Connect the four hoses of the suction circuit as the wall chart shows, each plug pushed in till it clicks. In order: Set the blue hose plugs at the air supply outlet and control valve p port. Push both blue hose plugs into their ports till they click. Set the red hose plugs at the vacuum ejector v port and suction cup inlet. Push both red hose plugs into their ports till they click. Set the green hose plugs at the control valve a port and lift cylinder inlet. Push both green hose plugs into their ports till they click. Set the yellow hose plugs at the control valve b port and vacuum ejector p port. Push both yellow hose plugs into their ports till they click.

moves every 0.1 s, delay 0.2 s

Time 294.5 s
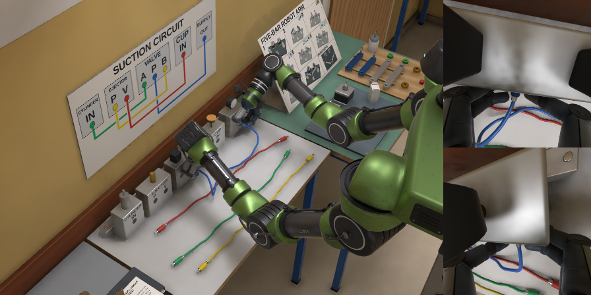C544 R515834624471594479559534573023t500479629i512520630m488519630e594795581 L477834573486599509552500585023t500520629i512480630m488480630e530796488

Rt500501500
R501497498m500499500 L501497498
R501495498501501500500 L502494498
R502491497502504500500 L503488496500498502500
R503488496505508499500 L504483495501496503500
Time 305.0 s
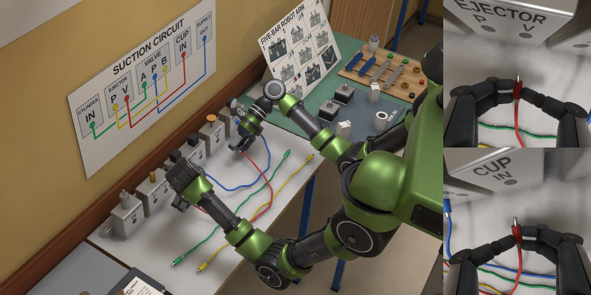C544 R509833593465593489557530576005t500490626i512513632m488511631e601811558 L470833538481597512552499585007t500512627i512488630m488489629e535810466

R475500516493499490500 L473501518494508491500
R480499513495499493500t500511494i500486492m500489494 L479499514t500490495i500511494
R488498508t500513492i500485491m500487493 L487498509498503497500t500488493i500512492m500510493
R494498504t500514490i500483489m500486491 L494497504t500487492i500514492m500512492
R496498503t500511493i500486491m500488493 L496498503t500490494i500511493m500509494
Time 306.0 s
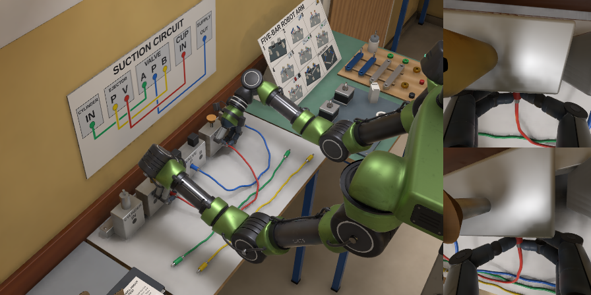C544 R499833600478595480560530575005t500490626i512513632m488512631e587798569 L459833546493600506560499580007t500513628i512488630m488489629e520796477

Rt500515490i500482489m500485491 Lt500486490i500514491m500512492
hold
Lt500485491i500515491m500513492
R498499501 L498499501
R496499503 L496499503
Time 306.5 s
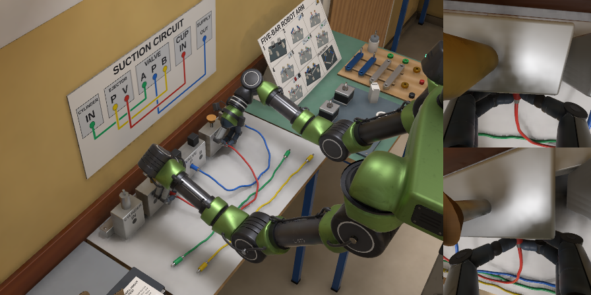C544 R499833600478595480560530575004t500491626i512513632m488511631e587798569 L459833546493600506560499580007t500512627i512488630m488489629e519796477

R494498504 L495499504
R494498504 L495499504
hold
R499499501 L499499501
R500499500 L500499500
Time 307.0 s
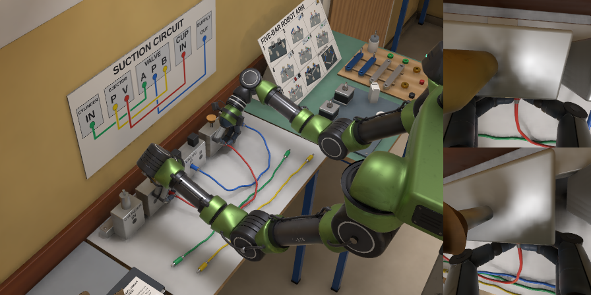C544 R498833601478595480560530575004t500491626i512513632m488511631e586797570 L458833546493600506560499580007t500512627i512488630m488489629e519795478

hold
hold
hold
Ri500483489 Lt500489494i500512493m500511494
Rt500509494i500488492m500490493 Lt500496498i500504498m500504498
Rt500499500i500497496m500499497 Lt500501500i500499500m500499500
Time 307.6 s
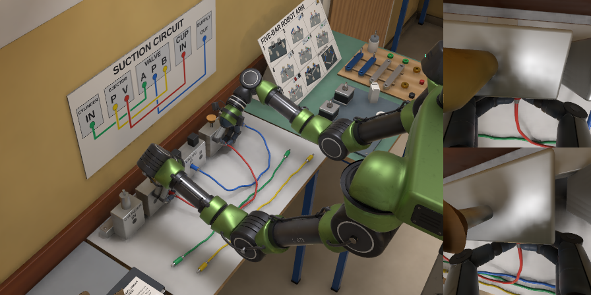C544 R498833601478595480560530575004t500491626i512513632m488511631e586797570 L458833546493600506560499580007t500512627i512488630m488489629e519795478

Rt500492503i500504498m500505499 Lt500502500i500498500m500498500
Rt500491504i500504499m500506500 Lt500503500i500497500m500497500
Rt500491504i500505500m500506501
Rt500496502i500503500m500503501
Rt500499500i500501500 Lt500500499
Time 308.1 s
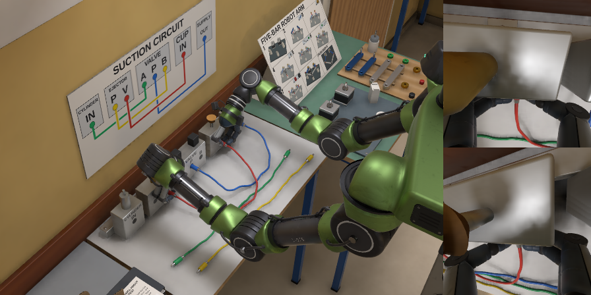C544 R498833601477595480560530575015t500484629i512516630m488516630e586797570 L458833546493600506560499580012t500515628i512486630m488486629e519795478

L501499499500499500500i500498500
R502501499502501502500 L503499497500495501500
R502501498504502503500 L506500495501492502500
R502501498 L506500495501492502500
Lt500501501i500499500m500499500
Lt500502502m500498501
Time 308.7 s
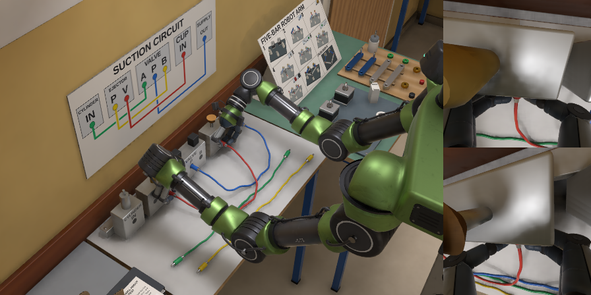C544 R498833601476595482560529575019t500481630i512518630m488518631e587798569 L458833546492600506556500583014t500515627i512484630m488485629e520796477

hold
Lt500502502i500499501
hold
R501499499t500505500i500495500m500495500 Lt500496501i500504501m500504501
R501500499 L501500499i500505500
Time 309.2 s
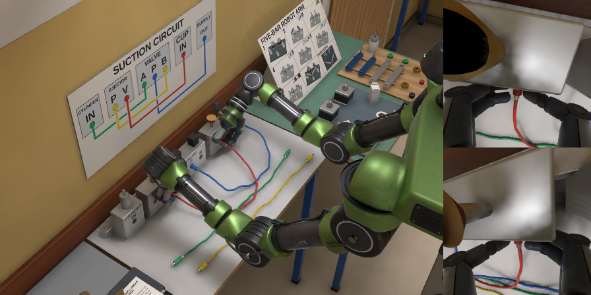C544 R498834601475595484560529575019t500481630i512518630m488518631e588799568 L459834545491599506553500585017t500517629i512483630m488484630e522798476

R501501499t500505500i500495500m500495500 L501501500t500495500i500505500m500505500
Rt500505500i500495500m500495500 Lt500499500i500505500m500505500
R500500500t500501500i500501500m500495500 L499500500t500501500i500501500m500505500
R498500501i500499500m500499500 L497499501t500493496i500505497m500505497
R495499503t500509495i500493497m500494497 L495499503t500485490i500511493m500510493
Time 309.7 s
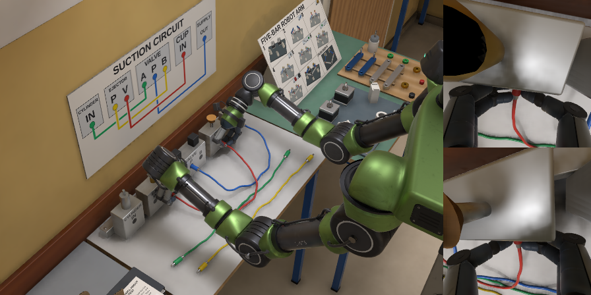C544 R498834601475595484560529575010t500486630i512513631m488513631e588799568 L459834545491599506553500585010t500514630i512487631m488488631e522798476

R492499506t500516489i500487493m500489493 L492499506t500479485i500515491m500514490
R490499507t500520484i500484490m500485490 L490499507
R489499508t500519486i500484491 L488499508t500482487
R489499508t500518487 L488499508t500483488
Rt500517488 L488499507
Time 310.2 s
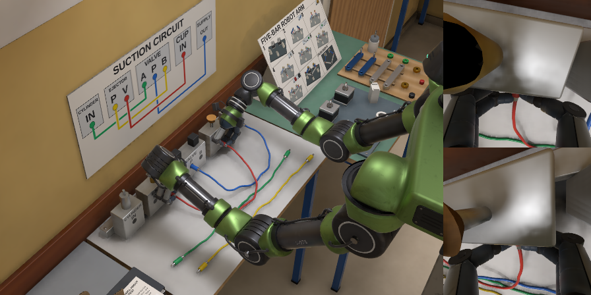C544 R497834601475595483560529575007t500489628i512512630m488512630e587798569 L459834546491599506553500585006t500511627i512488630m488489630e521797477

R494500504 L493500504
R498499502 L497500501
R501499499 L500500498
R504499498 L503500497
R504499497 L503500496
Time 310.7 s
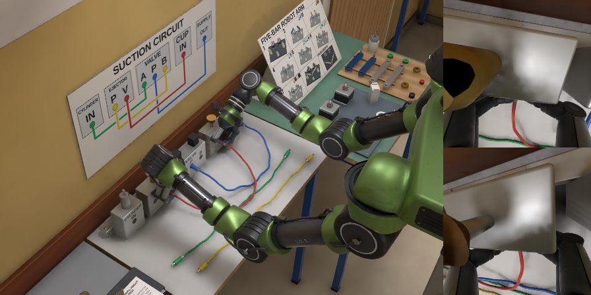C544 R496834602475595484560529575006t500489627i512512630m488512630e586797570 L457834547491599506553500585006t500511627i512488630m488489630e520796477

L503500497
hold
R503499498
hold
hold
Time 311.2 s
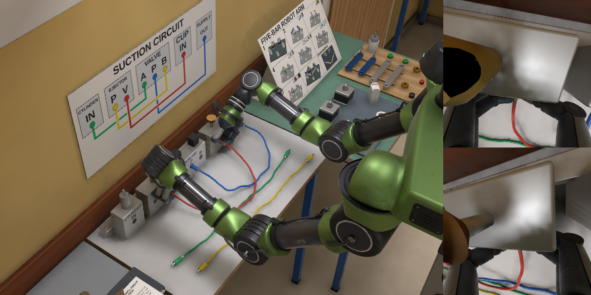C544 R496834602475595484560529575006t500489627i512512630m488512630e587798569 L458834546491599506553500585006t500511627i512488630m488489630e521798477

Rt500515490i500487492m500487493 Lt500486490i500512493m500512493
Rt500505496i500495496m500496497 Lt500495496i500504497m500503497
Rt500493501i500506499m500506500 Lt500507501i500494500m500493500
Rt500488502i500509500m500510501 Lt500512502i500490500m500489500
Rt500488502i500510500m500511500 Lt500512502i500490500m500489501
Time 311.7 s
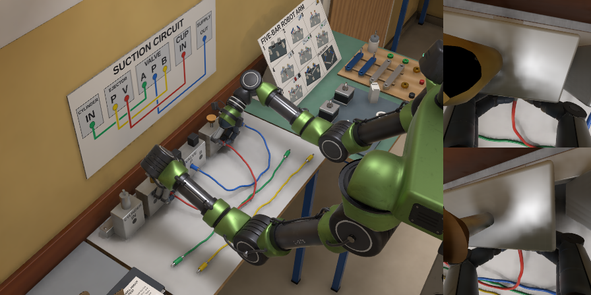C544 R497834602475595484560529575007t500488628i512513631m488512630e587798569 L458834546491599506553500585007t500512627i512487630m488488630e521798476

Ri500507501m500507501 Li500493501m500493501
Rt500497500i500503500m500503500 Lt500503501i500497501
hold
Rt500501500i500499500 L501498499t500499500i500501500
R502496499 L502495499t500499500i500501500m500501500
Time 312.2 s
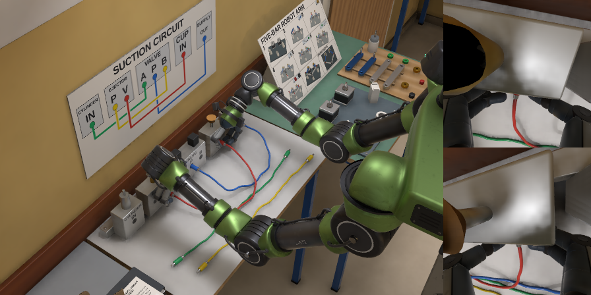C544 R497834601475595484560529575029t500476629i512523630m488522631e588799568 L458834546491599506553500585029t500524629i512477631m488478630e521798476

R503491498501502500500 L503490497500499501500
R505485496503505500500 L504485496500496503500
R509480494506509500500 L507480492500492506500
R516476491510514500500 L511477487501488509500
R525476489512518500500 L514476479501485511500
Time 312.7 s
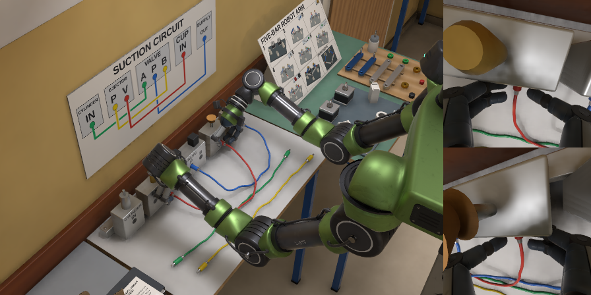C544 R498831601474596486562527573028t500477629i512522630m488522631e588799568 L459831545489599506551501586028t500523629i512478631m488479630e522798476

R533477488513520500500 L516478470501483511500
R539482489513520499500 L515482463501482511500
R542487492513520499500 L512487459501482512500
R544492494514520499500 L510492457501482512500
R544495495514520499500 L508495456501482512500
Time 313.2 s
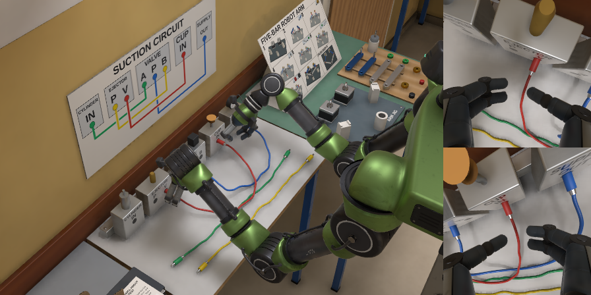C544 R509822598474596509579516559028t500477629i512522630m488522631e598809557 L464822535473596503531505595028t500523629i512478631m488479630e532807470

R545497495514520499500 L507498455501483512500
R545499496514521499500 L506499455501483512500
R546501496514521499500 L506501455500483512500
R545503497514520499500 L506503456500482512500
R544506497514520499500 L506507456500482512500
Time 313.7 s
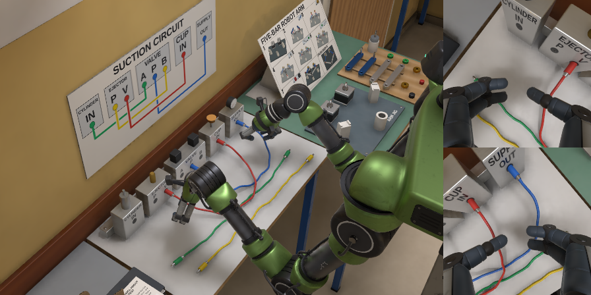C544 R527821597481592534593506536028t500477629i512522630m488522631e612818545 L466821517458590497505506600028t500523629i512478631m488479630e545816458

R543511497514520499500 L506511458501482512500
R539516496513521499500 L506516461501482512500
R533520496513521499500 L506520468501482512500
R524520496512519499500 L506520476501484511500
R516516497511515499500 L504515485500488509500
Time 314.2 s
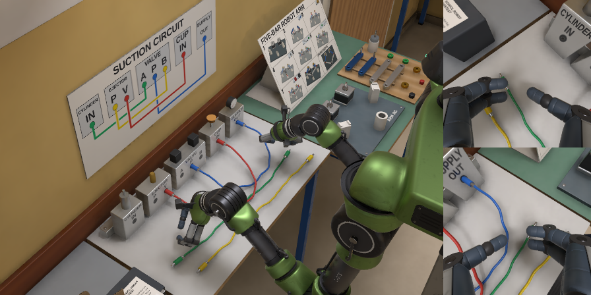C544 R545825596495584554600500508028t500477629i512522630m488522631e629822532 L468825499446583485479504598028t500523629i512478631m488479630e560821447

R509510498508510499500 L503510491500492507500
R505506499 L502505495500495504500
hold
R502501499501501500500
hold
